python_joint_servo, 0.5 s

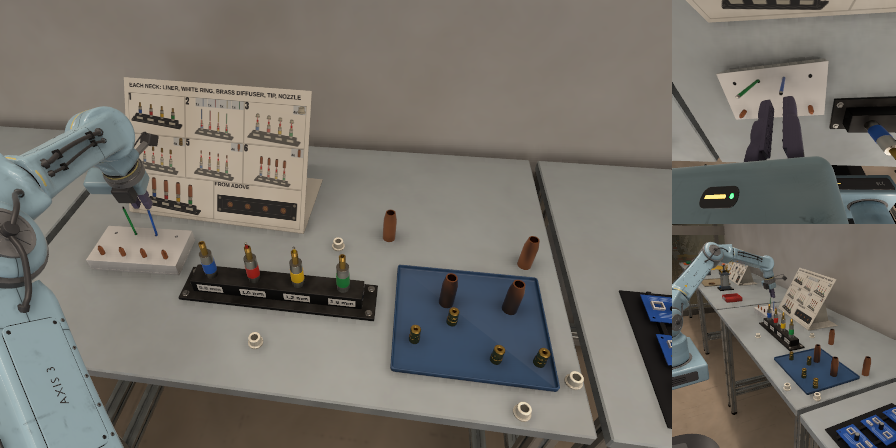R joints -43 55 -43 65 19 69 161, 699 260 128, 25 4 -97, 4 -100 -3, 12. Torso joints 506. Base. Camera 48 -173 717, 71 6 -70, 6 -100 -3
arm.servo_j([-0.746, 0.955, -0.753, 1.130, 0.323, 1.200, 2.810])
arm.gripper.move(0.012)
torso.move(0.506)
base.move(0.000, 0.000, 0.000)

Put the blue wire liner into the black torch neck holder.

arm.servo_j([-0.717, 0.990, -0.727, 1.102, 0.349, 1.204, 2.802])
